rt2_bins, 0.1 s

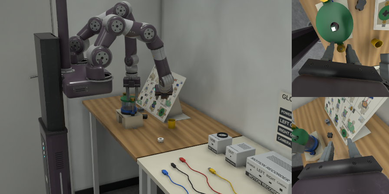R 465 -49 185, 26 72 -64, 94 -34 0, 44. L 313 22 175, 1 1 -100, 90 -44 0, 38. Base. Camera -436 -1794 803, 40 87 -30, 91 -42 0

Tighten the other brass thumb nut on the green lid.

0 128 128 128 128 128 128 135 128 128 128 128 128 167 151 128 128 128
